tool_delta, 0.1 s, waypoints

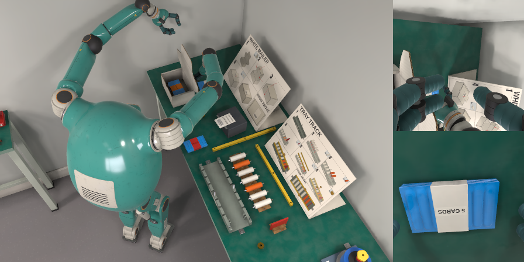R 22 1573 1486, -5 98 18, -97 -1 -23, 124, tips 0 -71 145, 12 70 147, -12 70 147. L -138 1278 1585, 59 77 25, 72 -64 28, 30, tips 0 24 146, 12 -22 147, -12 -23 147. Base. Camera 1614, -2 81 59, 100 2 0

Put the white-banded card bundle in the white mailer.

R504496503500500500499t500500500i500500500m500500500 L500500500500500500501t500500500i500500500m500500500 B500500500
